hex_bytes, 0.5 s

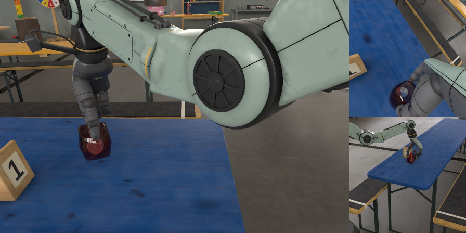R -187 266 529, 14 93 -34, -36 37 85, 39, tips 20 16 149, 19 94 150, 8 54 76, -13 51 67. Camera 1116, -1 41 91, 100 2 0

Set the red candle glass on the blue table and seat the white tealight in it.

8028218754537F6803CBD800800800800800800800800800800800800
